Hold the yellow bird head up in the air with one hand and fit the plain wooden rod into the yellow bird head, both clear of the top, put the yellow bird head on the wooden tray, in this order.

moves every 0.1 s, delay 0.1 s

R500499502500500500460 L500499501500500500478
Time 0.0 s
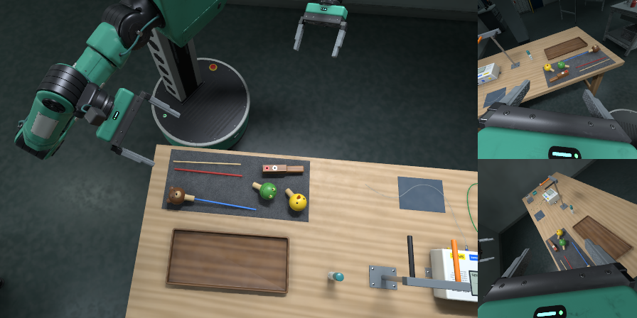C573 R461667310577558475454525415110e362708329 L556702393476550417417534545110e592730511

R501505503500499500460 L499502496500499501500
R503514505499498501460 L499508488501498501500
R506527506498497502460 L499516477502496502500
R509539508498495503464 L498522466502495503500
R511546510498494504500 L498526460502494504500
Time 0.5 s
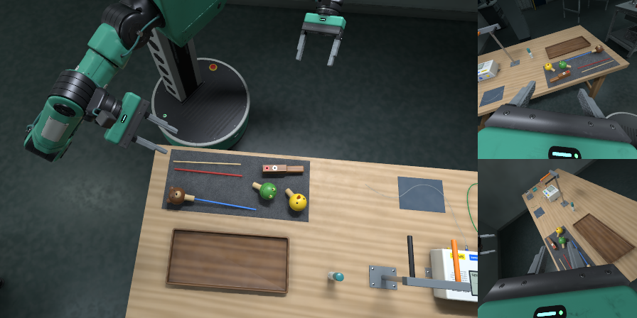C573 R463676312577559477457523413030e364715329 L556707386478551417415531542088e591731506

R511549512497494504500 L497527457503493504500
R511550513497493503500 L497528457503492504500
R511550512497493503500 L497528457502492504500
R512550511497494504500 L498528457502493504500
R512550512497494504500 L498528457503493504500
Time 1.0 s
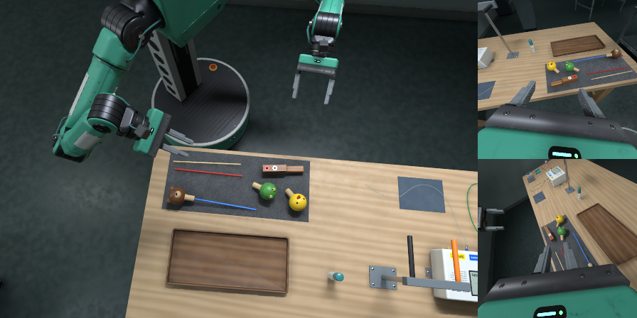C573 R469703317576563483467516407026e369738335 L555723361484554417408522532088e586738487

R511550512498493504500 L498528457503493504500
R511550512498493504500 L498528457503492504500
R511550511497494504500 L498528456503492504500
R511550511497494504500 L497527457502493504500
R511550512497493504500 L497527457502493504500
